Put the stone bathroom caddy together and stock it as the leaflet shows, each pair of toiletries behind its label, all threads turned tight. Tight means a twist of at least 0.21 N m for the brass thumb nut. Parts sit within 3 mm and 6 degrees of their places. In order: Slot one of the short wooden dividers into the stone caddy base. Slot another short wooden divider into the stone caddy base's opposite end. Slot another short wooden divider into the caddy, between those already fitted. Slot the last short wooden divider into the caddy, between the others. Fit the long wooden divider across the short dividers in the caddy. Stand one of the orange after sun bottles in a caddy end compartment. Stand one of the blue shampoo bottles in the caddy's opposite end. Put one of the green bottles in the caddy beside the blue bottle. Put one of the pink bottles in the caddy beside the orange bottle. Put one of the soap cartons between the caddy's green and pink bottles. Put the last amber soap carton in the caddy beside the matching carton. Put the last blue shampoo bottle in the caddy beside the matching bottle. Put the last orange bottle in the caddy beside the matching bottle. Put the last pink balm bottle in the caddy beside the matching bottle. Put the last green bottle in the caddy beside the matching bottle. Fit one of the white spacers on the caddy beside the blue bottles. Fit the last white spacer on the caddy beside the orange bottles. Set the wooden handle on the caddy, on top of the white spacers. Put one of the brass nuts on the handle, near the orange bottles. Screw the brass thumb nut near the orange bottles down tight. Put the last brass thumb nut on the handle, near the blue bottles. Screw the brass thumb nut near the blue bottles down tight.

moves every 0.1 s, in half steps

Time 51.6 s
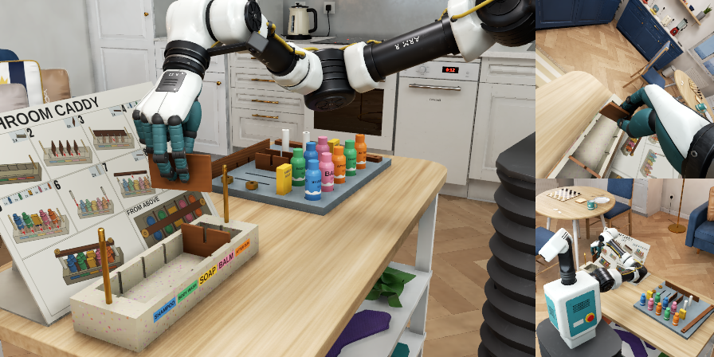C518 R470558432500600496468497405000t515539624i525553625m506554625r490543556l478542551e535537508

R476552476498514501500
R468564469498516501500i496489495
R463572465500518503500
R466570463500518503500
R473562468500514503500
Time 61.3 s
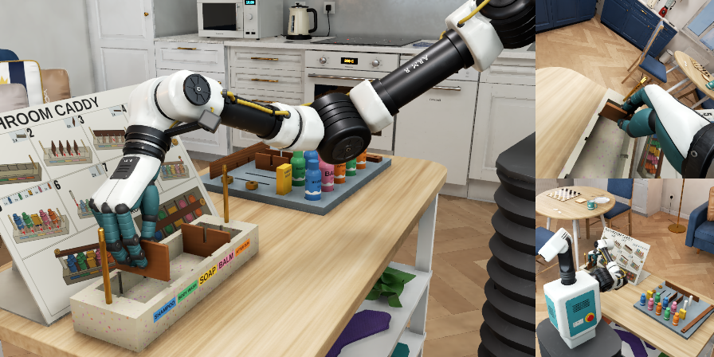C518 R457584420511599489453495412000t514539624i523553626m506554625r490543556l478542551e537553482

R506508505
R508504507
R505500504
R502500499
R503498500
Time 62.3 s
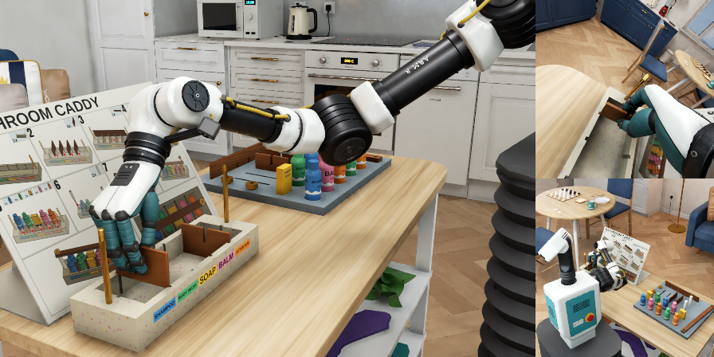C518 R457586420511599489453495412000t514539624i523553626m506554625r490543556l478542551e537554481

R506498505
R503498500
R501498502
R502498506
R506498505
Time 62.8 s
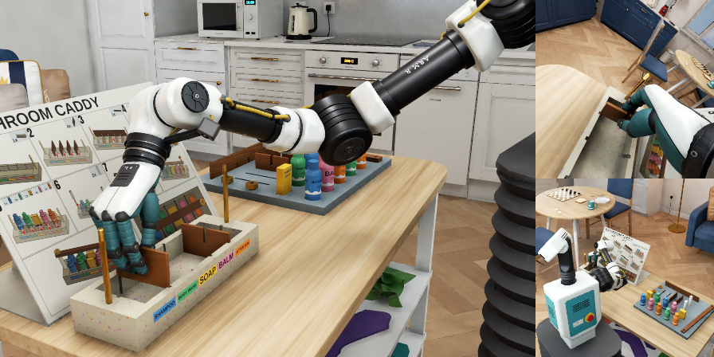C518 R457586421511599489453495412000t514539624i523553626m506554625r490543556l478542551e537553481

R512498499
R507500499
R501500504
R502502506
R505504504
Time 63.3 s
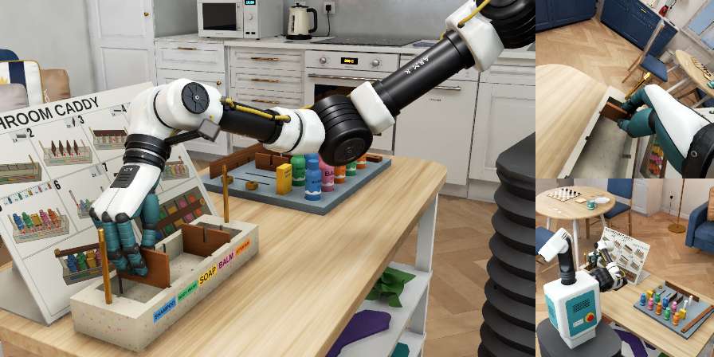C518 R457587420511599489453495412000t514539624i523553626m506554625r490543556l478542551e537554481

hold
hold
hold
R507506502
R507514502
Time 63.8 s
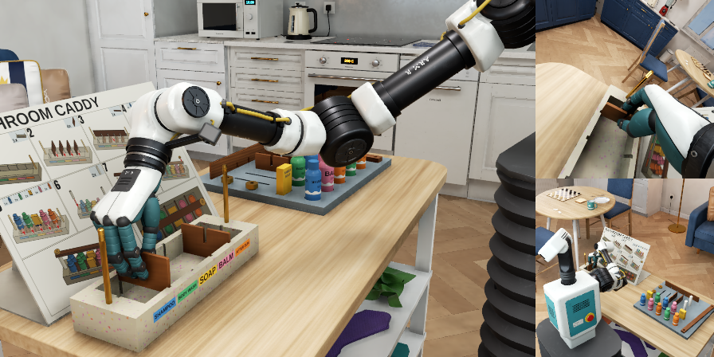C518 R457589420511599489453495412000t514539624i523553626m506554625r490543556l478542551e538554481

R507522502
R507524502
R507520502
R506514501t501515495i499492497m499493497
Rt500505498i500497499m500498499
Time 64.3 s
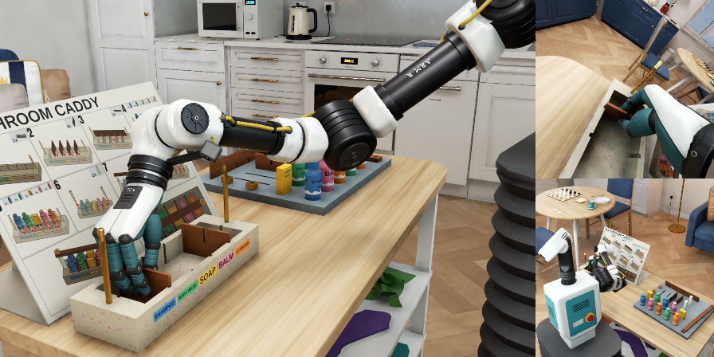C518 R457594420511599489452495412000t514539624i523553626m506554625r490543556l478542551e539556480

Rt500499500i500501500m500501500
Rt500497500i500503500m500503500
Rt500495500i500505500m500505500
Rt501494500i500509500m500507500r500498504l500498504
Rt501496500i500506500m500505500r500499504l500499503
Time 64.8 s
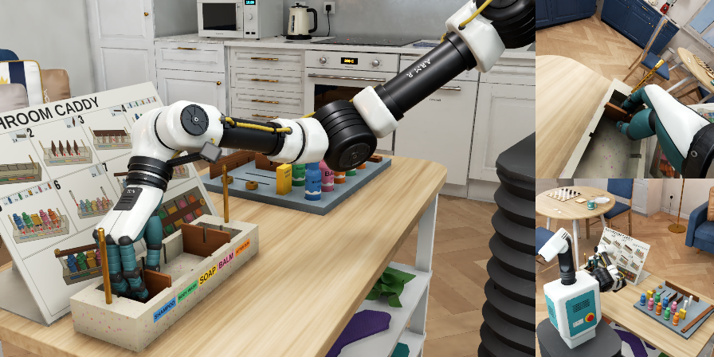C518 R457595420511599489452495412013t514532624i523561626m506560625r490542558l478541553e539556480

Rt501499500i500503500r500498507l501498506
hold
Rr500500504l500500503
Rr500500502l500500502
Rr500500503l500500502
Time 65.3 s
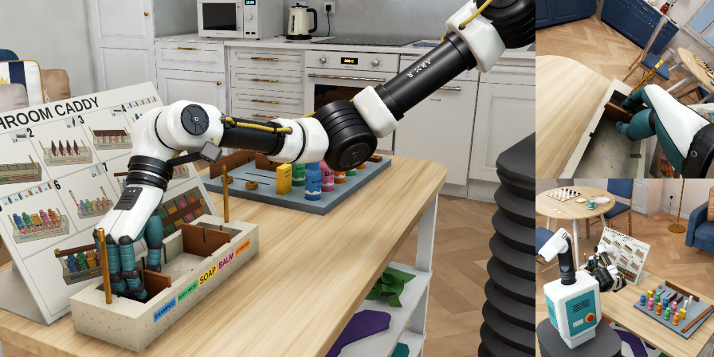C518 R457595420511599489452495412014t515532624i523562626m506562625r490540565l478540559e539556480

Rl501499502
Rr500500503
R506488501r500500503
R506476501
R506456508
R506438518501496502500r500500499
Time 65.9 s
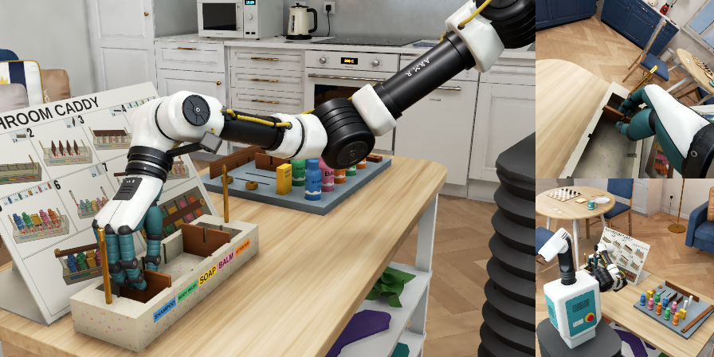C518 R457590421511599489453495412014t515532624i523562626m506562625r490540568l479539560e538555481

R508422537502490503500
R513412556505480506500
R515406572505472509500
R516404579505466509500
R516406579505468509500
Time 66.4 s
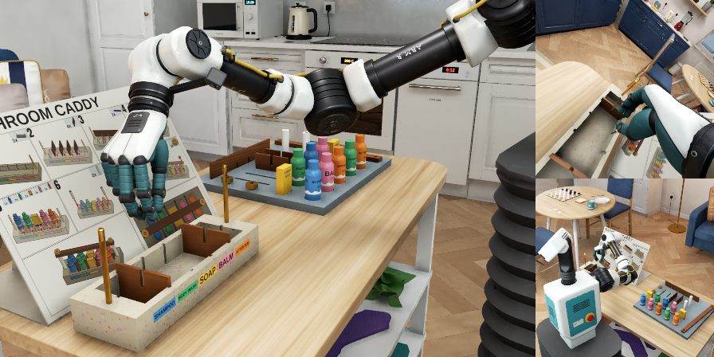C518 R460569436508600495473497404014t515532624i523562626m506562625r490540567l479539560e534544495

R515414572505470509500
R515428562503478508500
R512446551501486504500
R509464538500492503500
R507482522
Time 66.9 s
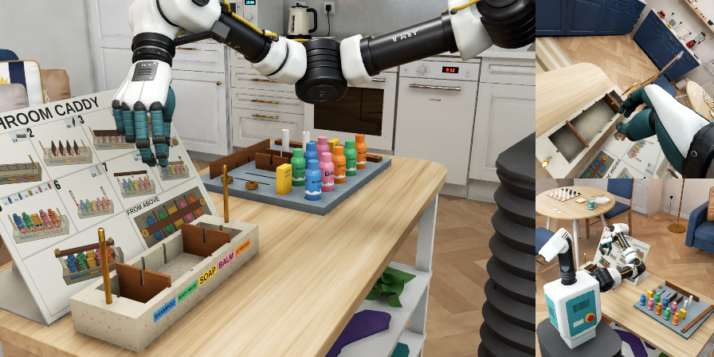C518 R461555447504600498489498401014t515532624i523562626m506562625r490540567l479539560e532531505

hold
hold
hold
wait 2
R508500507
hold
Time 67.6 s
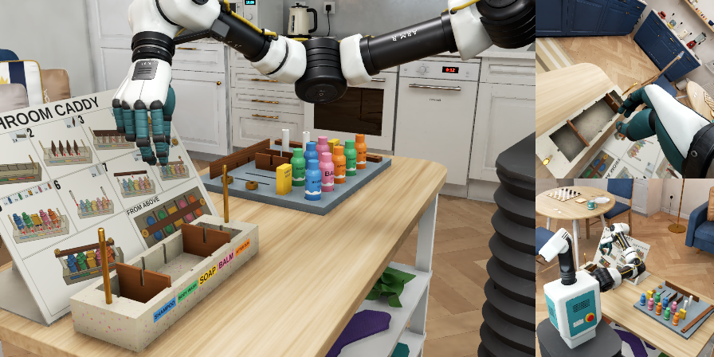C518 R461555447505600498489498401014t515532624i523562626m506562625r490540567l479539560e532531505

hold
hold
B500500497
B499499488
B498498474
R507496509500502503500 B496497460
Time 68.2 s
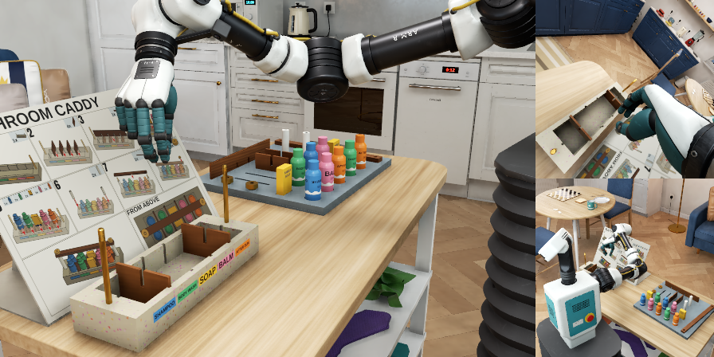C518 R461555454505600498485499401014t515532624i523562626m506562625r490540567l479539560e534531510

B495497447
B494496436
B493495428
R508498507 B493495423
B493495421
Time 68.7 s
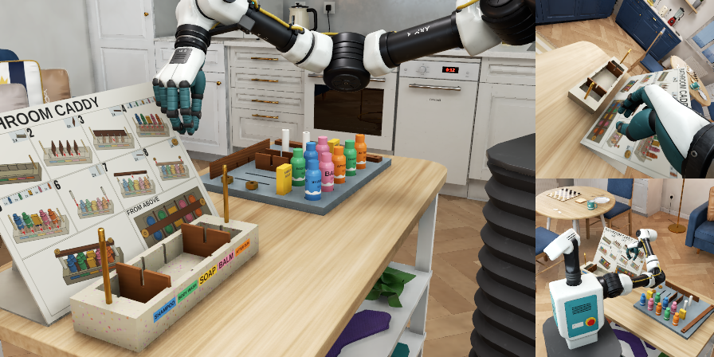C518 R468555499504600497463499407014t515532624i523562626m506562625r490540567l479539560e551531537

B493495422
B493495424
B493495431
B494496439
B495497449
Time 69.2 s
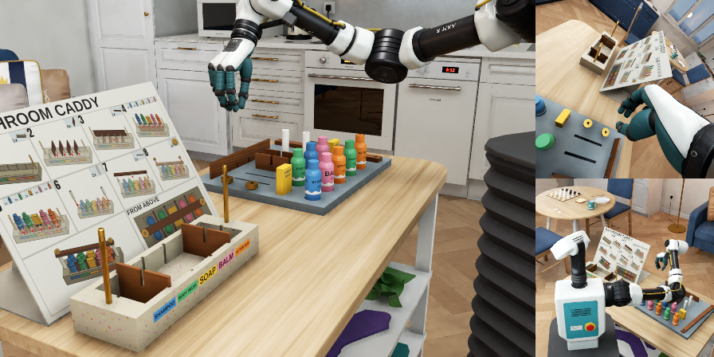C518 R487555547503600496441499419014t515532624i523562626m506562625r490540567l479539560e577531562

B497498462
B498498476
hold
hold
R508498501
